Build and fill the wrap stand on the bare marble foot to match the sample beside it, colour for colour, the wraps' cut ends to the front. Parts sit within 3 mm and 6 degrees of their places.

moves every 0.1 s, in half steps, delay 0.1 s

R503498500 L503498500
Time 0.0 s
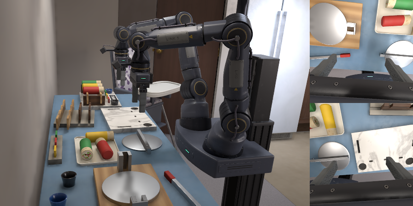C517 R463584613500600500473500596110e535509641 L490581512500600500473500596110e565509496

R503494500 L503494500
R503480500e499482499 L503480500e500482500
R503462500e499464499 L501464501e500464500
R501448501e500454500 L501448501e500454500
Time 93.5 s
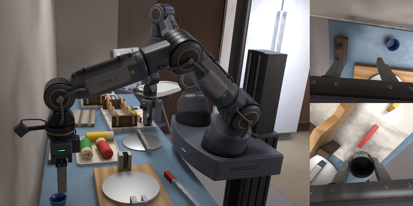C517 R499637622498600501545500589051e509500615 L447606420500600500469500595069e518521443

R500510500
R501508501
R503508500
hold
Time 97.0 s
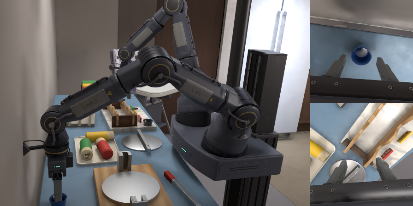C517 R469606614500600500545500589065e523491604 L435632449500600500469500595069e503533455

R503498500
hold
L503504500
L503514500
L503526500
L501536501
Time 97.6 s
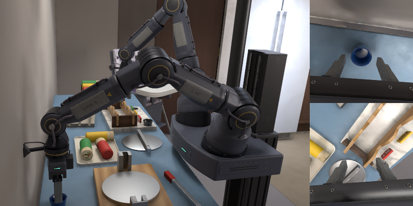C517 R469606614500600500545500589065e523491604 L435634449500600500469500595069e502534455

L501536501
L503528500
L501516499
hold
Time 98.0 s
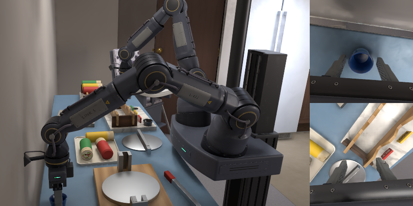C517 R469606614500600500545500589065e523491604 L435641449500600500469500595069e500538455

hold
hold
L503498500500500500479
hold
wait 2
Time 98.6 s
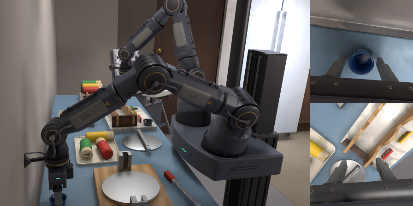C517 R469606614500600500545500589065e523491604 L435642449500600500469500595067e500539455

hold
hold
L501490501
L501476501
L501450501
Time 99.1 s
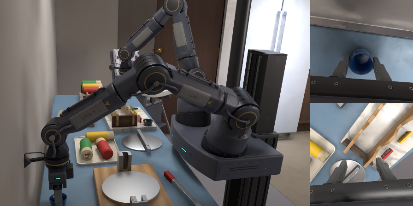C517 R469606614500600500545500589065e523491604 L435641449500600500469500595051e500538455

L503418500
L503396500
L501384499
L501394499
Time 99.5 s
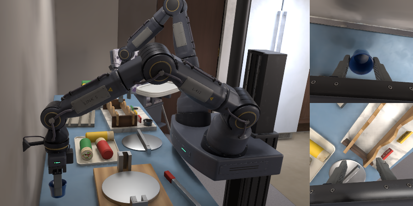C517 R469606614500600500545500589065e523491604 L435626449499600500469500595051e504530455

L500402500
L503428500
L503452500
L503472500
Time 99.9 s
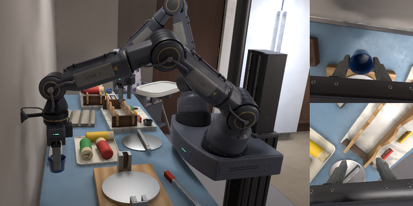C517 R469606614500600500545500589065e523491604 L435607449500600500469500595051e509522457

hold
hold
hold
hold
hold
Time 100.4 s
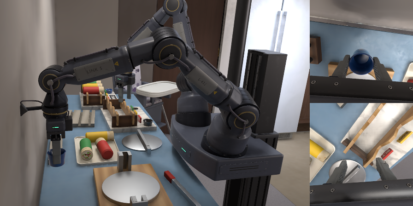C517 R469606614500600500545500589065e523491604 L435604449500600500469500595051e510521457

B499496500
B498489500
B497480500
B496471500
B495463500
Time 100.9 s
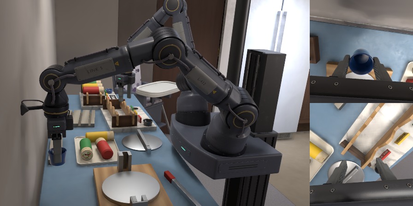C517 R469606617500600500545500589065e523491608 L435604452500600500469500595051e509521461

B494456500
B493450500
B492444500
B491439500
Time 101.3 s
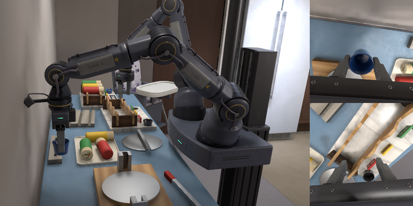C517 R466606635500600500545500589065e520491626 L432604470500600500469500595051e507521478

B491434500
B490430500
B490428500
B489427500
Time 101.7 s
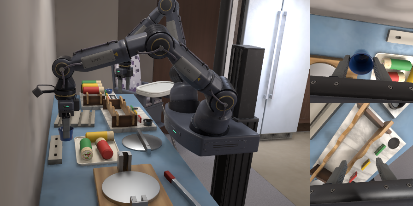C517 R463606662500600500545500589065e517491653 L429604497500600500469500595051e503521505

B489426500
B489427500
B490429500
B490431500
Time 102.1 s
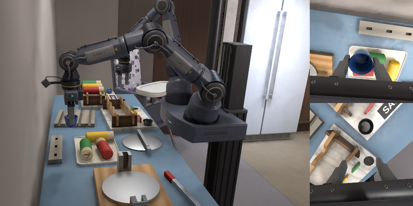C517 R459606693500600500545500589065e513491683 L425604528500600500469500595051e500521536

B491433500
B491438500
B492442500
B492448500
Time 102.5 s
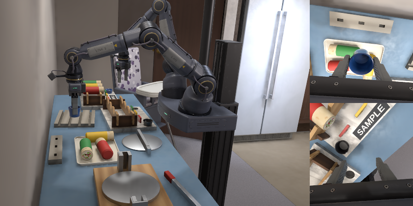C517 R455606720500600500545500589065e509491710 L421604555500600500469500595051e496521563

B494456500
B495463500
B496472500
B497479500
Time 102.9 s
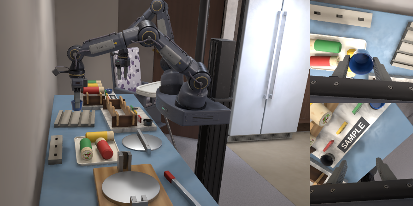C517 R453606740500600500545500589065e507491730 L419604575500600500469500595051e493521583

B498487500
hold
hold
hold
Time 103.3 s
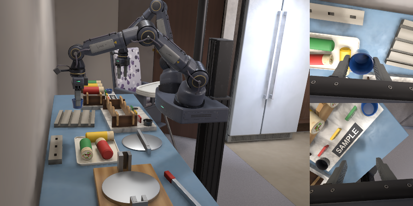C517 R452606746500600500545500589065e506491736 L418604581500600500469500595051e493521589

hold
hold
L511498515500498500500
L520500532500496500500
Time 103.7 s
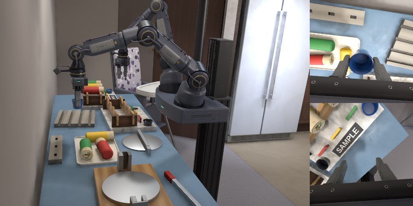C517 R452606745500600500545500589065e506491736 L418604580500600500469500595051e493521589

L536500559500490500500
L548500584500484500500
L557500601500480500500
L559500605500478500500
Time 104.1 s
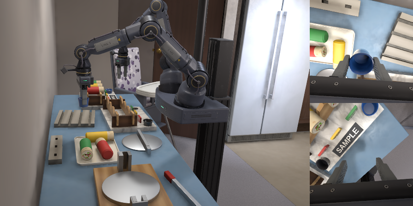C517 R452606745500600500545500589065e506491736 L424604591500600500463500593051e497514593

L559500602500478500500
L559500605500478500500
L558502603500480500500
L559502602501480499500
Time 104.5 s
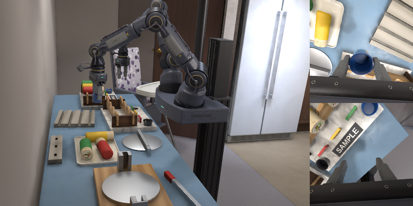C517 R452606745500600500545500589065e506491736 L436605613500600499448500586051e503505602

L560500603501480499500
L559500605500478500500
L558502603501478501500
L560502603501478501500
